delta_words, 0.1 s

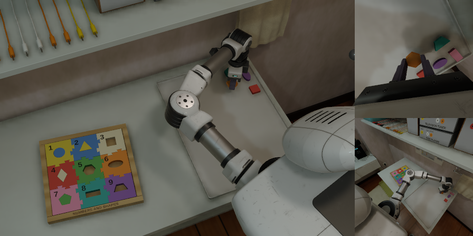R 213 1369 1092, 0 100 1, 14 -1 99, 35. Base. Camera 1426, 0 83 56, 100 -1 0

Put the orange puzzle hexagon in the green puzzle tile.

R left 45 up 13 near 32 ccw 2 close 1 B500500500
